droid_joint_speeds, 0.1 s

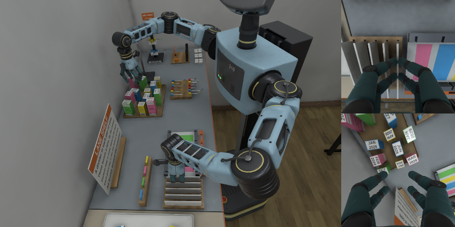R joints 108 65 -101 98 -82 94 80, 480 -334 1056, 0 0 -100, -68 73 0, 41, tips 19 -29 131, 19 29 131, -19 29 131, -19 -29 131. L joints 91 46 -116 110 -99 67 -46, 421 175 857, 0 0 -100, -37 -93 0, 0, tips 19 6 130, 19 -8 130, -19 -7 130, -19 6 130. Torso joints 724. Base. Camera 493 599 1656, -14 -70 -70, -95 30 -12

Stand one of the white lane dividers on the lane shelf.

[0.00, 0.00, 0.00, 0.00, 0.00, 0.00, 0.00, 0.62, 0.000, 0.000, 0.000, 0.000, 0.000, 0.000, 0.000, 0.000, 0.000, 0.000, 0.000, 0.000, 0.19, 0.04, 0.13, 0.17, 0.17, 0.22, 0.06, 1.00, 0.000, 0.000, 0.000, 0.000, 0.000, 0.000, 0.000, 0.000, 0.000, 0.000, 0.000, 0.000, 0.000, 0.000, 0.000, 0.00]
